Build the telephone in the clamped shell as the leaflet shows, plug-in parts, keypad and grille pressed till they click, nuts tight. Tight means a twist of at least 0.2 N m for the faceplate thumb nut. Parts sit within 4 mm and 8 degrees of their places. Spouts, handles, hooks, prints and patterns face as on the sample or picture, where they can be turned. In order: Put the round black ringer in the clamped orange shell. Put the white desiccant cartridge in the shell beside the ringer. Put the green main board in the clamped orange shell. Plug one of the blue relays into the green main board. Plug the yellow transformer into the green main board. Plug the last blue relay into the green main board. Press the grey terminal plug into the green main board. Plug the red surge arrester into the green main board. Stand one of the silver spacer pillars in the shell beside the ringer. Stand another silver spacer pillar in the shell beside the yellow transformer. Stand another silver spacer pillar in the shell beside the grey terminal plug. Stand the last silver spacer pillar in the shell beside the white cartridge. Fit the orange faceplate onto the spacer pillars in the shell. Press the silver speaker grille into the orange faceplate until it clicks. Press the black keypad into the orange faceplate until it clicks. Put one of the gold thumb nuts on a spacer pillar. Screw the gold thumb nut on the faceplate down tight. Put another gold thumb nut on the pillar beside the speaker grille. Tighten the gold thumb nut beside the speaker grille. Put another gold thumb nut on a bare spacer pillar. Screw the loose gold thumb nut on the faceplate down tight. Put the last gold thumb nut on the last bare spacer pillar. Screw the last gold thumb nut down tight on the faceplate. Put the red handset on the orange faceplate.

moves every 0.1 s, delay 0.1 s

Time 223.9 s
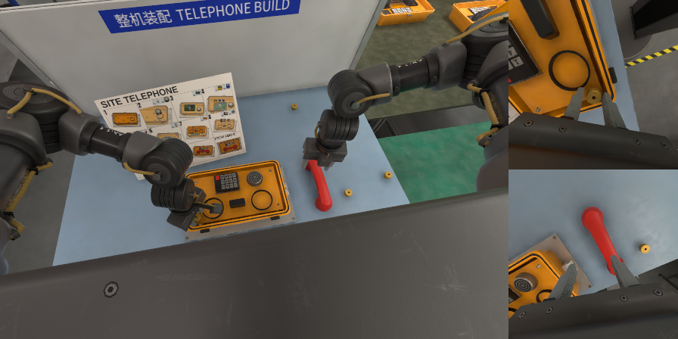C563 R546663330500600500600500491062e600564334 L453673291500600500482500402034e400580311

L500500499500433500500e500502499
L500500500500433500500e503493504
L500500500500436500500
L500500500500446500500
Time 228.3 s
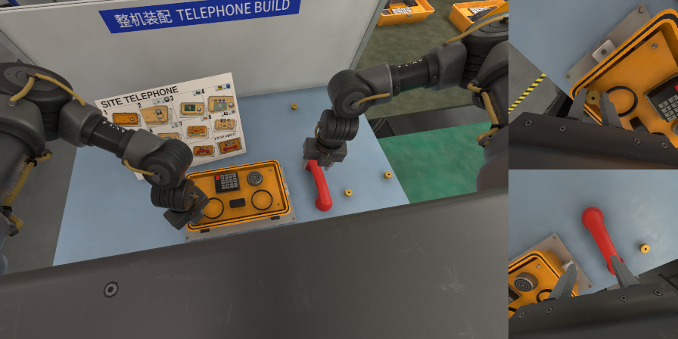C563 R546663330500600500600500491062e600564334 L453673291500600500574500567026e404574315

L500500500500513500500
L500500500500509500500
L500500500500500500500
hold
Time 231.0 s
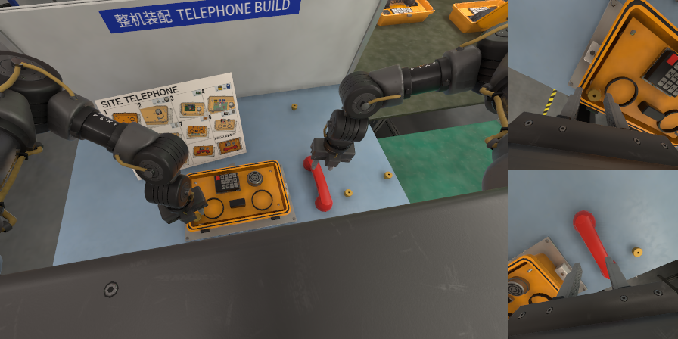C563 R558665331500600500600500491042e610565328 L449666292500600500586500552041e400567314

R567513504 L475489506500481500500
R571514505e549495459 L480495505500484500500
R572514505e543495459 L487497503500489500500
R572514505e536494462 L494499502
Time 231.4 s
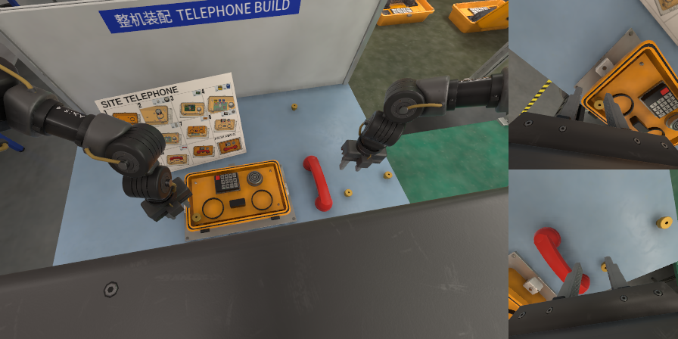C563 R581670332500600500600500491042e625565317 L442663294500600500574500568041e392564312

R572514505500499500500
R568514505
R562513504
R552512503
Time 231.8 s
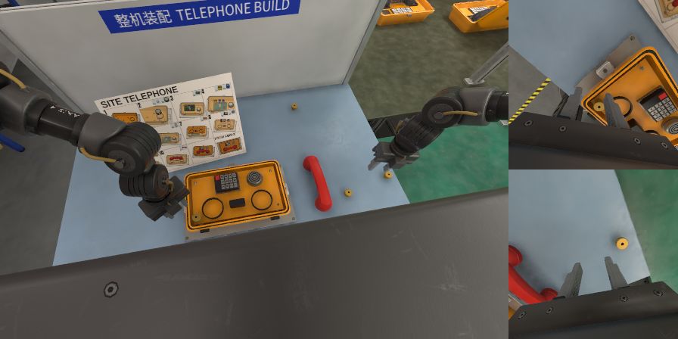C563 R610676334499600499600501492042e639563301 L441663295500600500572500570041e390563311

R541511503501500499500
R525512502
R511512502
R502508500
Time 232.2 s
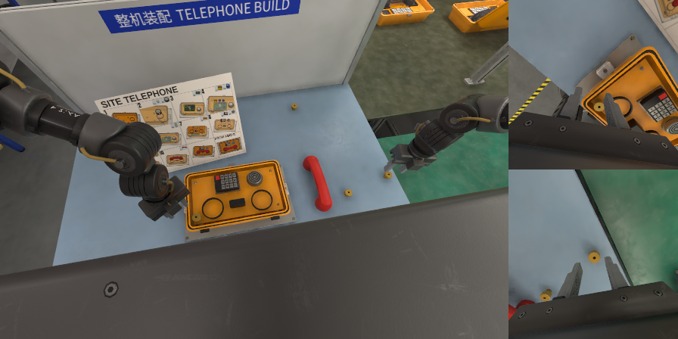C563 R622680335500600500600500492042e640564298 L441663295500600500572500570041e390563311

R500503500
hold
hold
R499504499
R499510499
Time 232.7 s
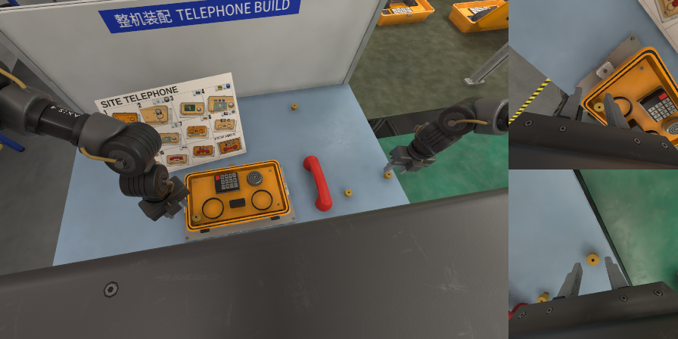C563 R622682335500600500600500492042e640565299 L441663295500600500572500570041e390563311

R499516499
R499519499
R499516499
R500511500
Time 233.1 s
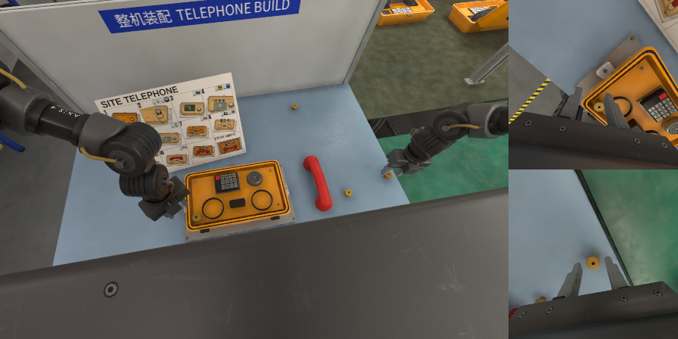C563 R622687334500600500600500492042e638568300 L441663294500600500572500570041e390563311

R500505500
hold
hold
R500500500500500500473
hold
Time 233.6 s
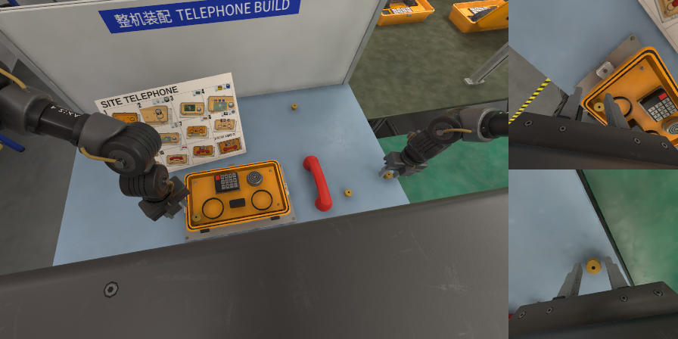C563 R622690335500600500600500492042e637570301 L441663295500600500572500570041e390563311

hold
hold
hold
hold
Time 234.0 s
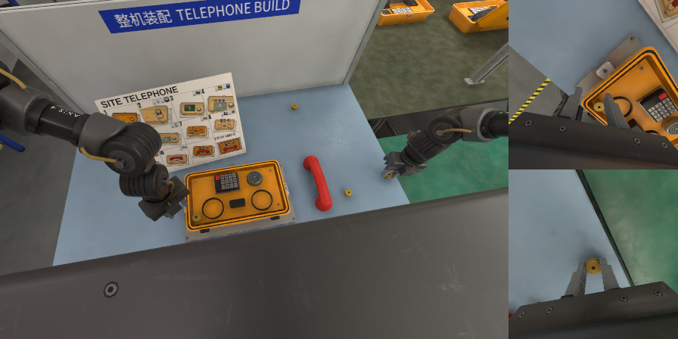C563 R622690335500600500600500492025e637570301 L441663295500600500572500570041e390563311

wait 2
R499491500500499500500
R497481500500498500500e505486497
R489466500500494500500
R478457499500488500500
R460455499500479500500
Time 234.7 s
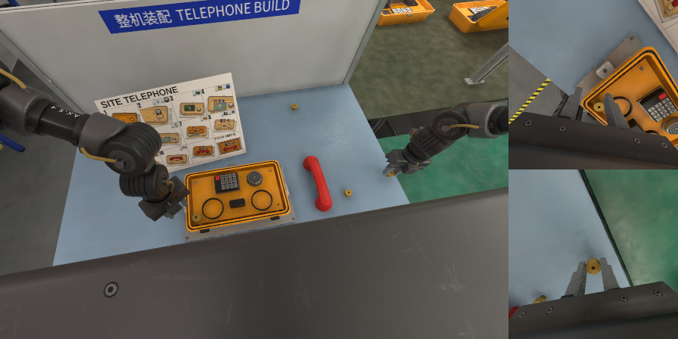C563 R620684334500600500600500495025e639566300 L441663294500600500572500570041e390563311

R445459498500471500500
R434469499499465500500
R429478499499461500500e474492537
R427486499499460500500
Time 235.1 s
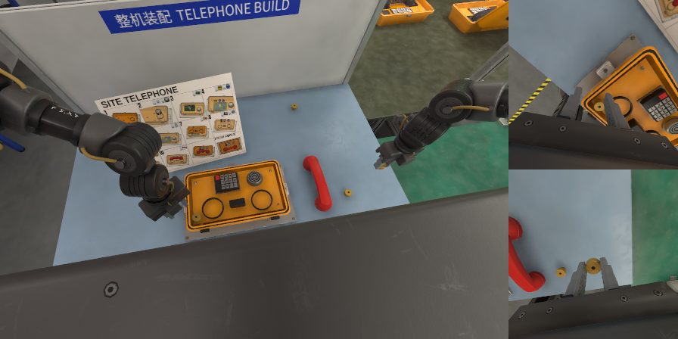C563 R598667334500600501593500535025e635559307 L441663295500600500572500570041e390563311

R426490499500460500500
R425494498500460500500
R425497498500459500500
R425499497499459500500e437504544
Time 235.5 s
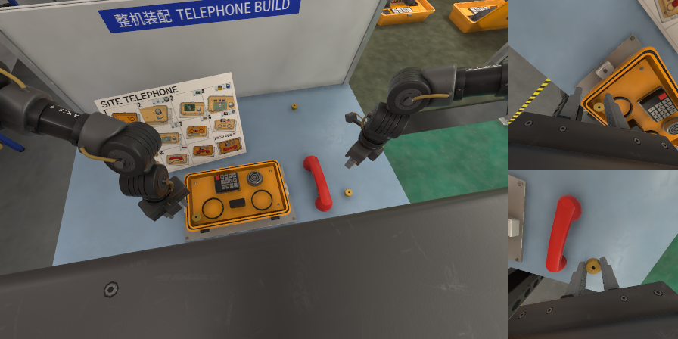C563 R570664334500600501562499579025e616560325 L441663295500600500572500570041e390563311

R425499498500460501500e431503539
R425499499500460501500e428501534
R427499499500460500500
R429500499500461500500
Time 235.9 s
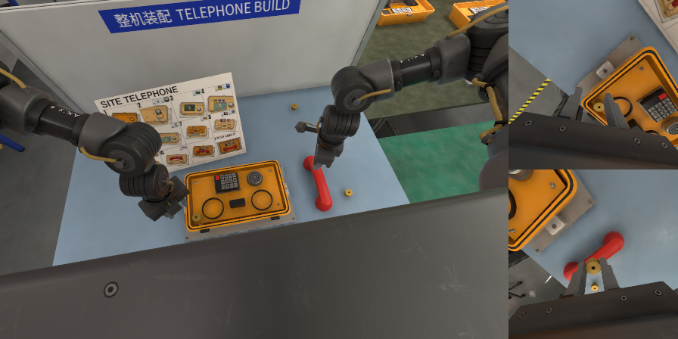C563 R541663333500600500512500599025e589561338 L441663294500600500572500570041e390563311

R435500498500464500500
R445501498500470501500
R456503499500476501500
R473507500501485501500
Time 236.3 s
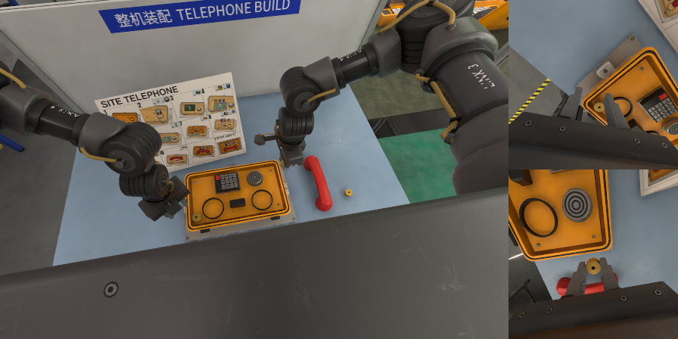C563 R517664333500600500467500594025e567562343 L441663295500600500572500570041e391563311

R486509500501492500500
R496509500
R500506500
hold
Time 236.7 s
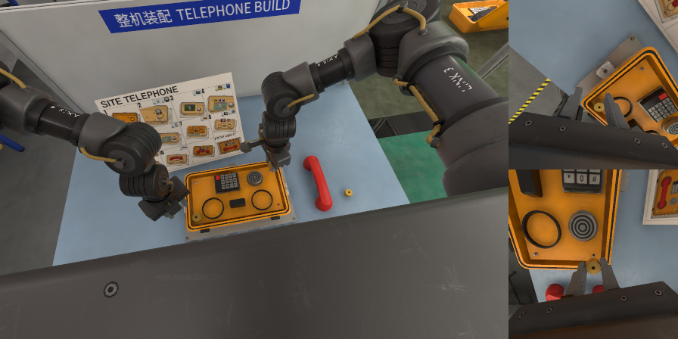C563 R512667333500600500457500590025e562564342 L441663295500600500572500570041e390563311

hold
hold
R499501499
R498503499
R498506499499500500500
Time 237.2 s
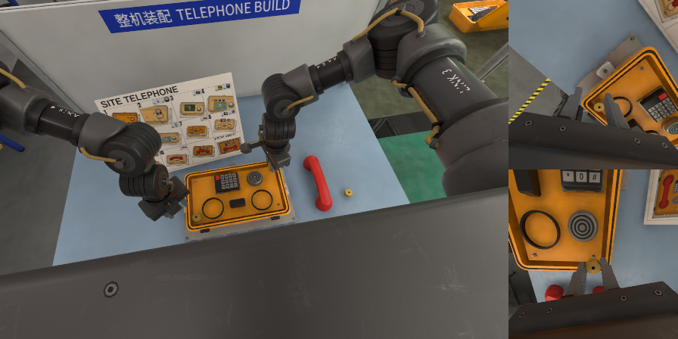C563 R511668332500600500457500590025e562565342 L441663295500600500572500570041e390563311

R498507500
R499508500
R500508499
R500507499
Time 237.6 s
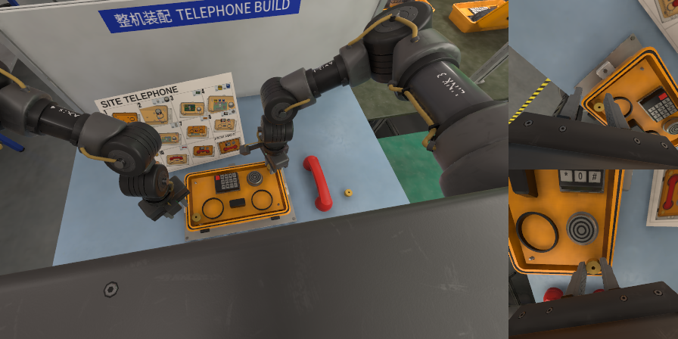C563 R511671332500600499457501590025e561567342 L441663294500600500572500570041e390563311

R500505500501501500500
R500503500500510500500
R500501499500522500500e500504499
R500501499500540500500
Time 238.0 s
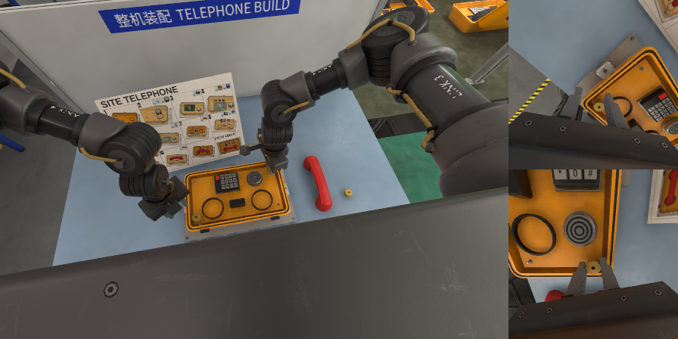C563 R511672333500600500464500593025e561568342 L441663295500600500572500570041e390563311

R500502500500555500500 L500500500
R500502500500564500500
R500502500500567500500
R500502500500568500500e506512497
